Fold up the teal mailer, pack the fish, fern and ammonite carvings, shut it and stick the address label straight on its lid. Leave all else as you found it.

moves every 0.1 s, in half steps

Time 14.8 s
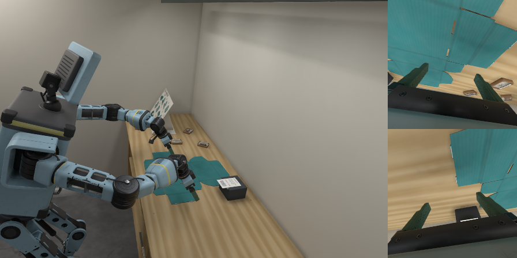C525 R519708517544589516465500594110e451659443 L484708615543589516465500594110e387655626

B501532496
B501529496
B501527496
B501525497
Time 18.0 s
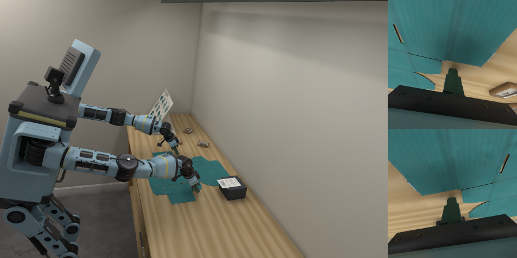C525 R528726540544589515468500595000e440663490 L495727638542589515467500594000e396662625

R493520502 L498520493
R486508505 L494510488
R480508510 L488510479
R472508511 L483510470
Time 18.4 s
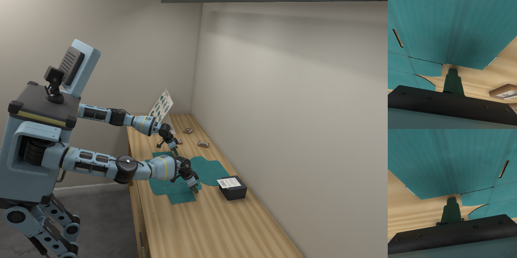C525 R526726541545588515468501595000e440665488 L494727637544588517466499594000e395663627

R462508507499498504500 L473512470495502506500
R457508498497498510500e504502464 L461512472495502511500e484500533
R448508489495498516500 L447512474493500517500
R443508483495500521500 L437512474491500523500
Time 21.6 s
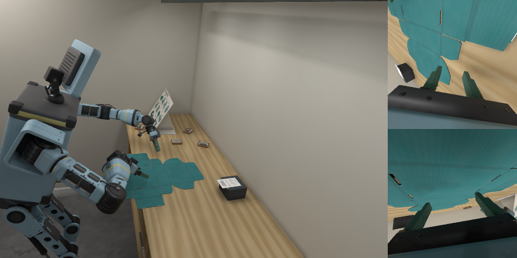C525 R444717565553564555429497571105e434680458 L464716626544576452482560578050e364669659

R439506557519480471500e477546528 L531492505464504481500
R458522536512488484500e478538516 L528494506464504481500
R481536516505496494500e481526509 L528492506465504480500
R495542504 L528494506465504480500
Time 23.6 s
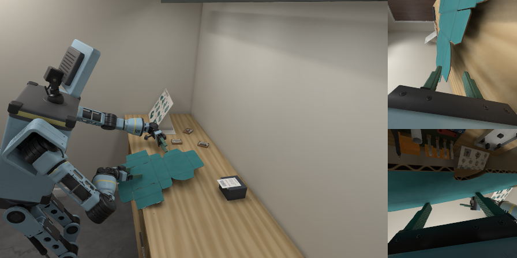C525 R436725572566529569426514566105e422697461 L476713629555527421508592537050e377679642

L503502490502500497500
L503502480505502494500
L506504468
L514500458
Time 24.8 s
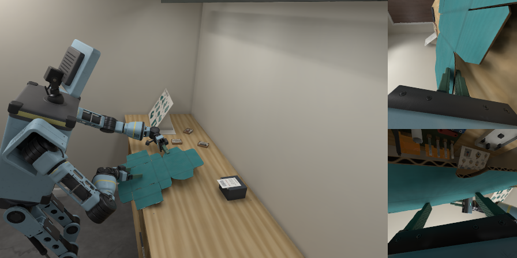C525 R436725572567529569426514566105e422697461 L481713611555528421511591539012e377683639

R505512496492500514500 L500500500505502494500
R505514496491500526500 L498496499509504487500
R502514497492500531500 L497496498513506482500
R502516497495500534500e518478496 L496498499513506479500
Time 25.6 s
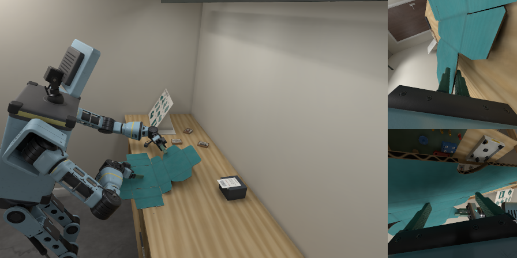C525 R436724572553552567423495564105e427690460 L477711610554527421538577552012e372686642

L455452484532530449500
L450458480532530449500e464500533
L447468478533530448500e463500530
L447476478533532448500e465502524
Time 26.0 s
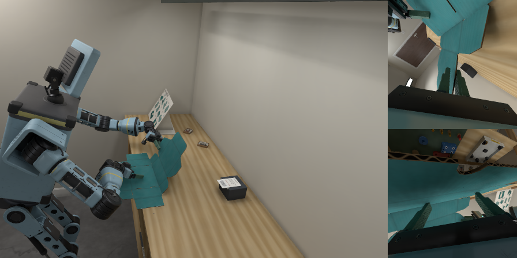C525 R436724572553552567423495564105e427690460 L467702606547529417573541555012e364686648

L447484478532532449500
L447490478532532449500
L448496479534532450500
L450502480534532450500
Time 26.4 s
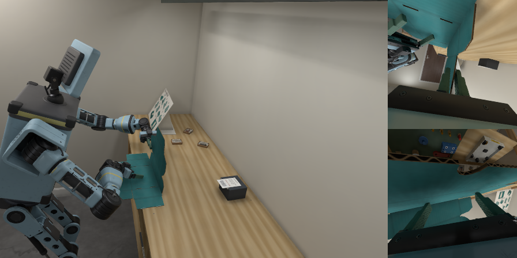C525 R436724572553552567423495564105e427690460 L455699602539534415591497540012e357687652

L454508481534534453500
L456512482534534453500e481496513
L459516482536536454500
L459520482538538456500
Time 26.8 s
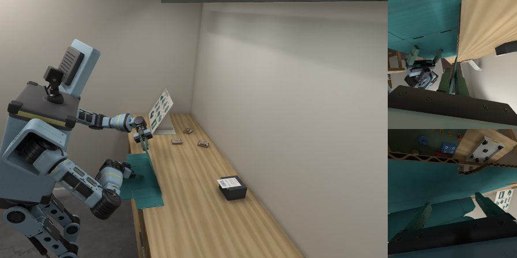C525 R436724572553552567423495564105e427690460 L445701599531544416590457511012e353687655

L463524480537540460500
L465528480538540461500
R501524496 L469530482540542465500
L472532484540540470500
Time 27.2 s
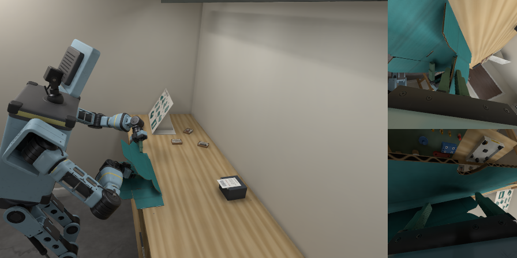C525 R436724572553552567423495564105e427690460 L437706595523560423571435471013e351686656

L484522491526526482500
L498508496508508499500
L515490503489488519500
L532476511475474534500
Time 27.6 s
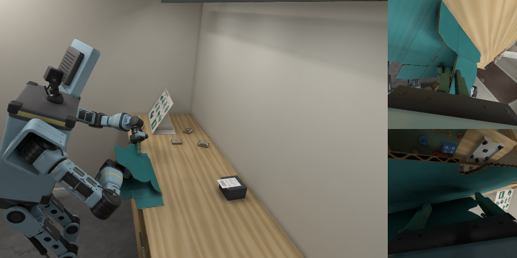C525 R436724572553552567423495564105e427690460 L435708594519566428563435457013e353685656

L543470516469468542500
L544474518468470544500e532490491
L543478519468472546500
L543482519470474548500
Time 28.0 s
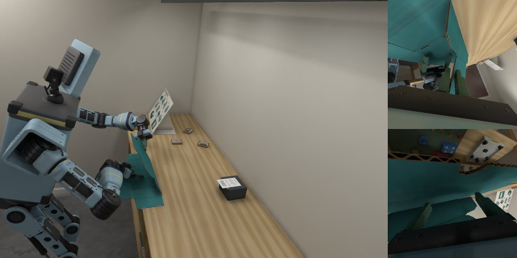C525 R436724572553552567423495564105e427690460 L444701597518552416589455491012e359684654

L546486519472476549500
L549492518472478549500
L550496520470482550500
L549500518470484550532
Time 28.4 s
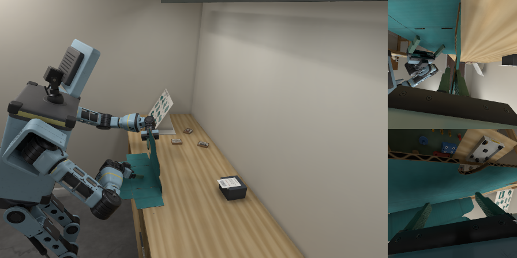C525 R436724572553552567423495564105e427690460 L453699601516540410598485511012e369682648

L548504516473486547500
L545508516478488543500
L532510534482490539500
L513510567488488533500
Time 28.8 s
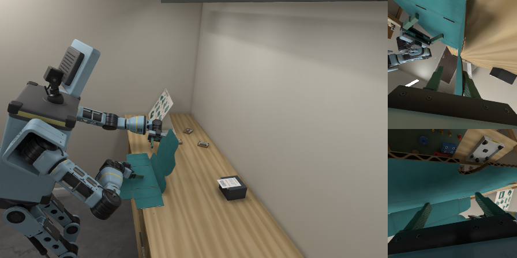C525 R436724572553552567423495564105e427690460 L462700605513527405596522519044e381677639

L498514583501484526500
L496518574514480518500
L497524548525476511500
L498526523532476504500e429520560
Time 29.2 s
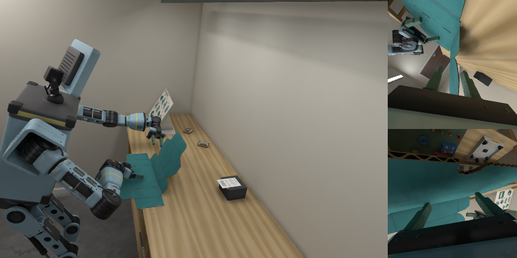C525 R436724572553552567423495564105e427690460 L462703620522536409586536535044e377675645

L498524509536478499464e433512555
L499526504540476497500e436504550
L500530507545472496500
L498530509551470495500
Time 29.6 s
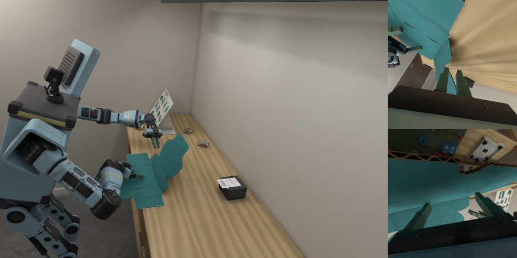C525 R436724572553552567423495564105e428690460 L461709622538560430578520560011e363676656

L497526510552470496500
L498518506540476497500
hold
L503504502
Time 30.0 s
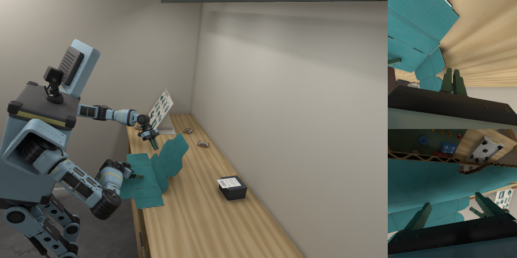C525 R436724572553552567423495564105e428690460 L460712623550574455567500574006e358673661

L503502502500500500500
hold
hold
L504506498500500500494
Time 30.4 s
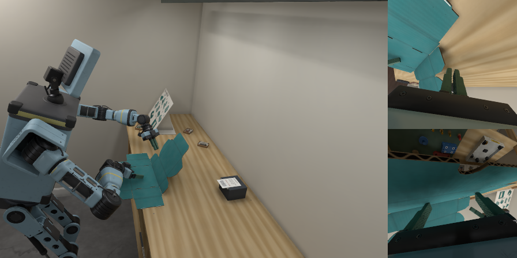C525 R436724572553552567423495564105e428690460 L460712624550574455567500574006e358673661

L517524487
L531546475500502500500
L541556468
L532550469
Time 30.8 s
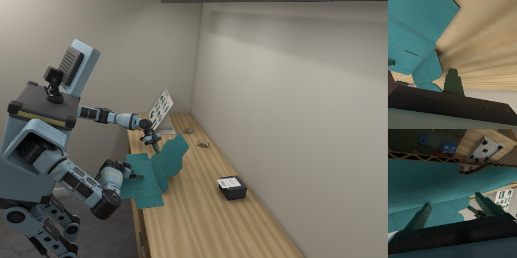C525 R436724572553552567423495564105e427690460 L464719620550574455568500574000e363677656

L489518477
L445482484
L431466479500500500500
L440472463
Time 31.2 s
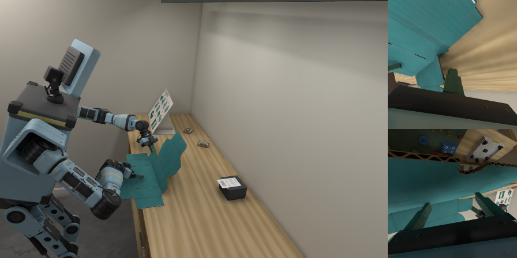C525 R436724572553552567423495564105e428690460 L460720615550574455568499574000e357678659

L457480446e479490515
L470484436
L488492429
L504502426
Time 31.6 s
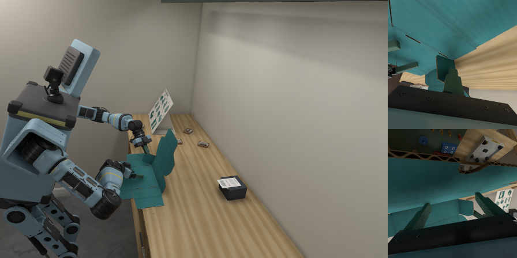C525 R436724572553552567423495564105e427690460 L451715602550574455568499574000e355677660

L525512432
L539520444
L529516467
R500520497499500512486 L510500490
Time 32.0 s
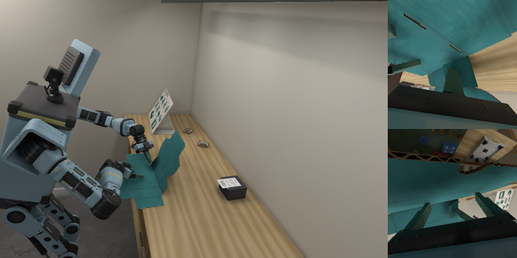C525 R436724572553552567423495564105e427690460 L456718590549574455568500573000e363681653

R500496497 L491462513
R504474495499502512500 L475430521
R520468493493512517500 L460436510498504499500
R531486485483520527500e527464520 L447468491495506496500
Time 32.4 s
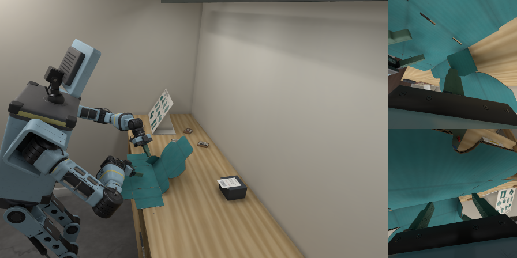C525 R437721571551555566425493565091e430687461 L453708592550574454568500573000e360676658

R536500482478522531500e528464526 L435512470490508493500
R538504478475524531500e523468527 L428538457490512490500e444522516
R537506477476524529500e517474527 L423552449488512489500
R537506477476524529500e516474529 L423550449487512491500
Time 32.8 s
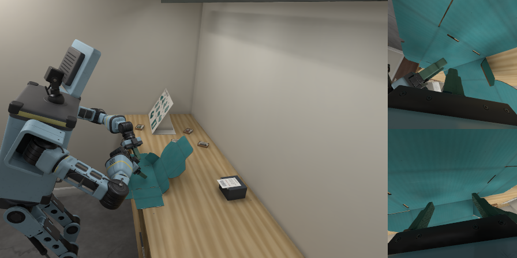C525 R446720567546577544441490580091e435680466 L437712584551567445574499568000e349680661

R537508477473524530500 L420548446489510492500
R535504479474524528500 L420536446492508491500
R535504479476524529500 L416530446494504495500
R533506479477524528500 L414524444495502496500
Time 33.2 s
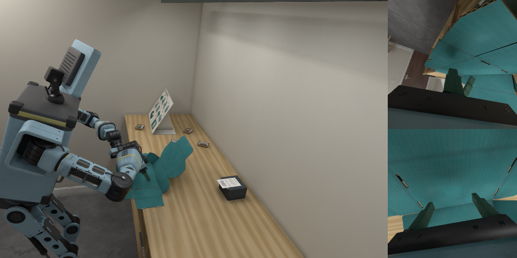C525 R454722562533592521458495590091e437676473 L419720573551560438577500563000e337687661

R525510483481518523500 L419522445495500496500
R515516489487512515500 L428528452495494496500
R506520495 L457546471497474498500
R502522497499502502500 L486562492498456499500
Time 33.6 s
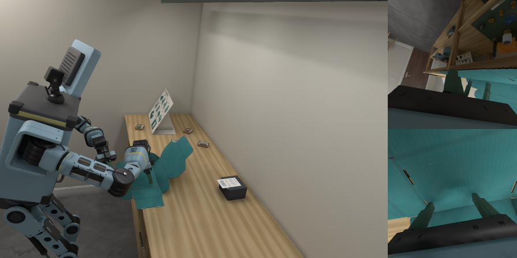C525 R458724560523597508467500594091e438675478 L405727563557557441572500569000e324697654

R501526498 L508566503500446500500
R500528500 L523560509502446501500
R500524500 L539542511502452501500
L555522513500462500500
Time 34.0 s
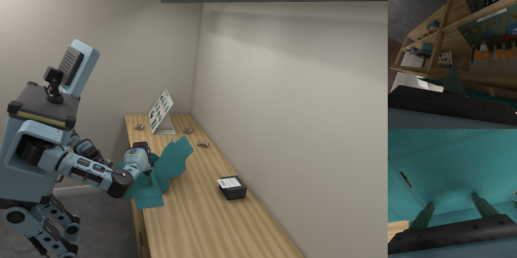C525 R458726559524597509467500595091e437676478 L408739564574557465543500590000e311712634

L545480510500486500500
L516436505500518503500
L504416508502532504500
L512420511502528504500
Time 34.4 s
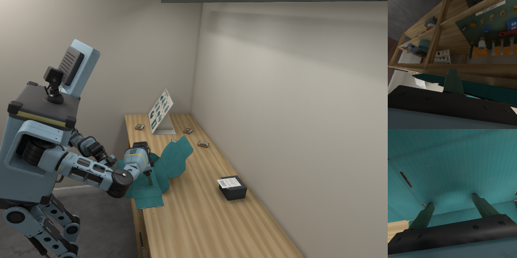C525 R458726560523597509468499595091e437676478 L413731565573558464544500590000e319711638

R498524499 L527428515502522504500
L542436521504518505500
L555452526505516506500
L566468529507514508500
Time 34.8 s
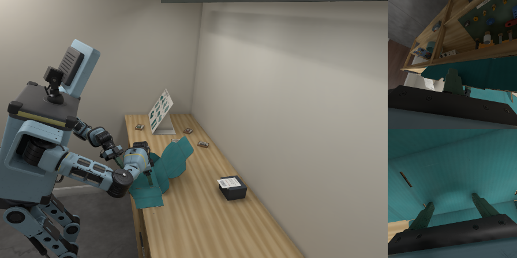C525 R458726560524597508469499595091e437676478 L421717569563563454558501581000e334703647

L573484529506514505500
L576500528506514505500
L570524527505512506500
L562542523506510505500
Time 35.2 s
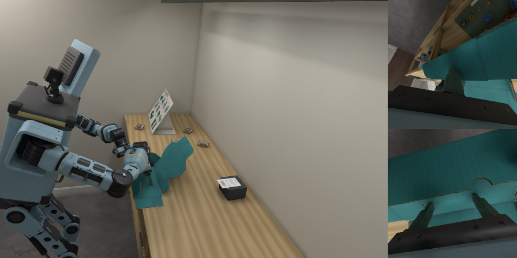C525 R458726560524597509469499595090e437676478 L434717574555568451566501575000e347697649

L543538516505506504500
R494526498498496503500 L526526512
R494526498 L508508506503496500500
L490486500502494497500
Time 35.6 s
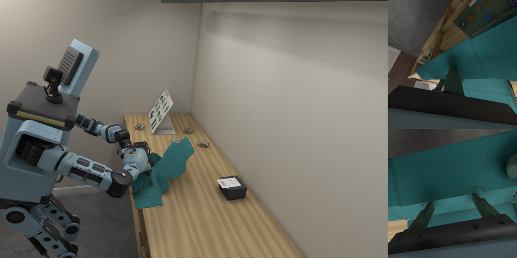C525 R458726560525597509469499595091e437676478 L437719575553569450568501573000e349696649

L470474493499490494500
L453472486495488494500
L443482480495488494500
L441496479495490494500
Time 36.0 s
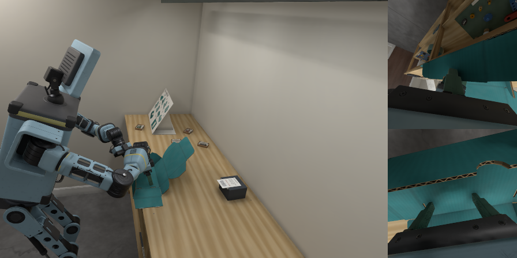C525 R458726560524597508469500595091e437676478 L428714572559565453562500578000e342699649

L446506510495500496500
L451512550498512499500e435446561
L453516574500520500500
L453518577502524501500
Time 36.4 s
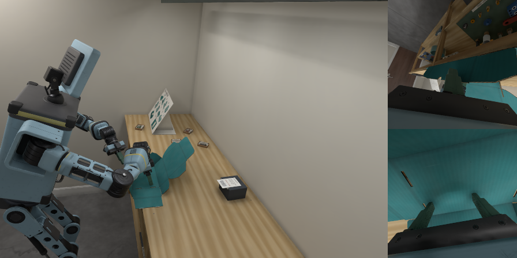C525 R458726560524597508469500595091e437676478 L418715578559563450565500576000e329690659

L452518579500524503500
L455514578499522502500
L470510557500514500500
L489504525
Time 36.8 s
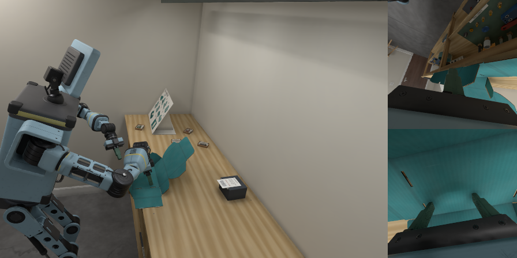C525 R458726560524597508469500595091e437676478 L407719595549564441577500564000e317673670

hold
hold
hold
L518498513500508500500
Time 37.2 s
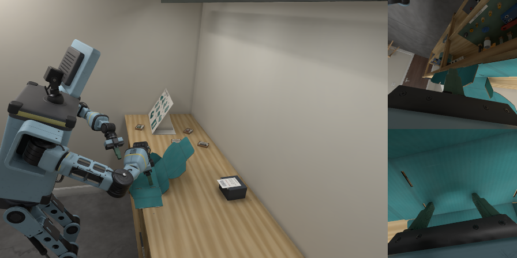C525 R458726560524597508469500595091e437676478 L407719595549564441577500563000e317672670

L539494524500512500500
L565488526500510500500
L583488519
L583490502
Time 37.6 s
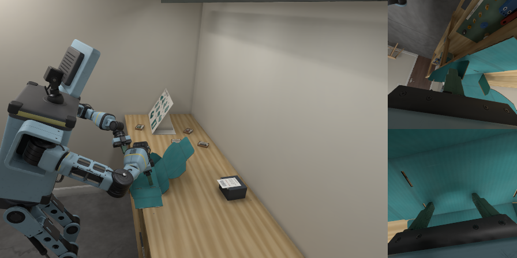C525 R458726560524597508469500595091e437676478 L419717600545564438581500558000e326676668

L576494481
L562500459
L549504444
L525512432
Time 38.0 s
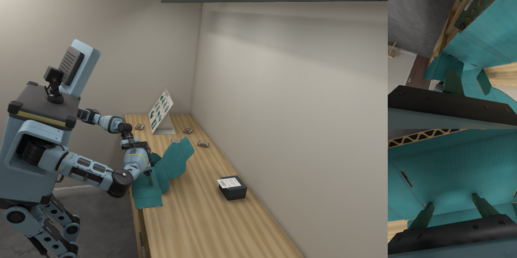C525 R458726560524597508469500595091e437676478 L431716594545564438581500558000e340683662

L508514432
L499512454
L498498486
L492464511
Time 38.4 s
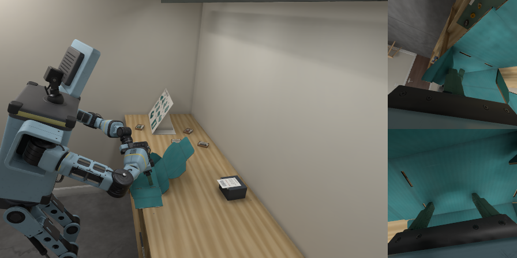C525 R458726560524597508469500595091e437676478 L433718583545564438581500558000e344687659

L484430528
L474426543
L465446554e456448540
L459472569
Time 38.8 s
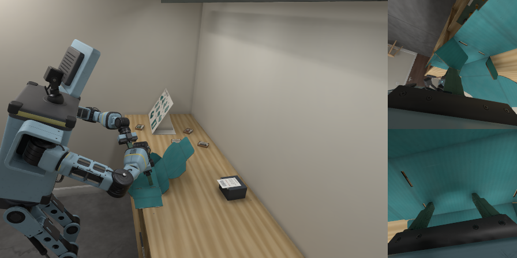C525 R458726560524597508469500595091e437676478 L427704591545564438581499559000e338678666

L455494581499500502500
L454518586499494502500
L457534582502490501500
L461546580502486501500
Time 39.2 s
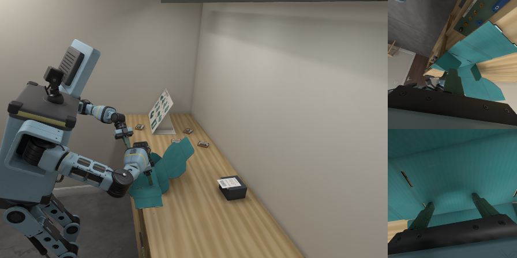C525 R458726560524597508469500595091e437676478 L418706609547565440579500562000e321668672

L464552580500484503500
L464556580502482504500
L466556574503482502500
L480560555502486501500
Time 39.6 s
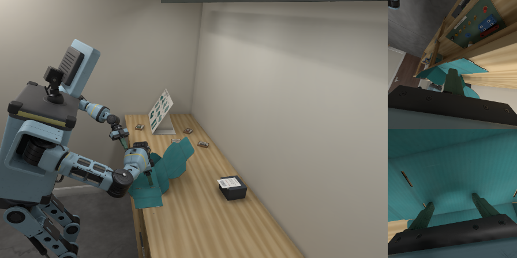C525 R458726560524597508469500595091e437676478 L409717625553566447570500571000e309659673

L496564529502490501500
L514564501
L528560479e530552490
L535550466
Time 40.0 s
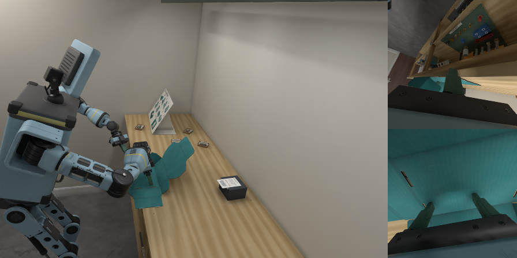C525 R458726560524597508469500595091e437676478 L410729628555567450567500574000e311666671

L535530466
L529478477
L527426487
L532404491
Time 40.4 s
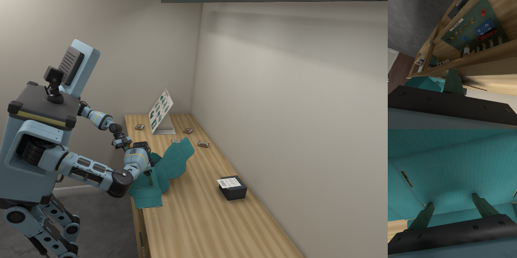C525 R458726560524597508469500595091e437676478 L416730622555567450567500574000e316669671

L537410483
L539418471
L537422460
L536430447
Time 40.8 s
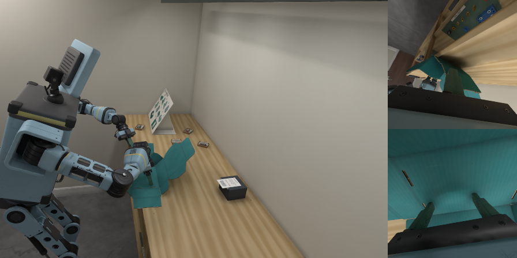C525 R458726560524597508469500595091e437676478 L424709616555567450567500574000e323669671

L533440438
L529452430
L527462423
L524476416
